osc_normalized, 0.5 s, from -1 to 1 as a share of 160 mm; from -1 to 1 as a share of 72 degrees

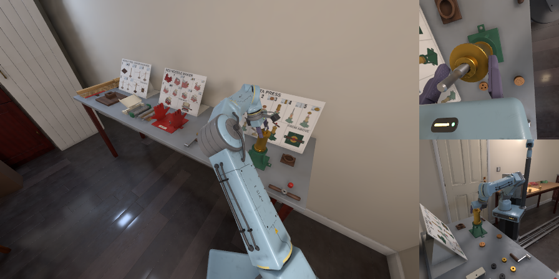R 597 24 198, -22 -42 -88, -89 46 0, 67. Base. Camera 24 195 641, 75 9 -65, 12 -99 0

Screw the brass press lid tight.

[-0.047, -0.111, -0.008, 0.009, -0.005, 0.474, -0.87, 0.000, 0.000, 0.000]
